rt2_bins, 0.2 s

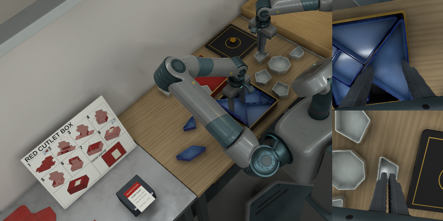R 624 -282 950, 0 1 -100, 99 17 0, 5. L 434 35 952, 0 0 -100, -16 99 0, 60. Base. Camera -387 722 2419, 55 -23 -80, -56 -81 -15

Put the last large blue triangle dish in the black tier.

0 128 127 121 128 128 130 240 128 128 122 128 128 128 130 128 128 128
